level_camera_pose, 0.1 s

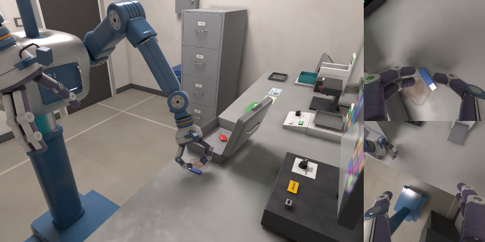R -245 220 397, 35 93 8, -8 12 -99, 126, tips 0 -75 146, 12 74 147, -12 74 147. L 58 522 629, 28 90 -32, -93 17 -34, 31, tips 0 24 129, 12 -23 130, -12 -24 130. Camera 556, 0 48 88, 100 -1 0
R439555349535593508492512401126t500500500i500500500m500500500 L514630407528590468407517466031t500500500i500500500m500500500

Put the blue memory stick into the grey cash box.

L515632407528590468407517467031m500499500
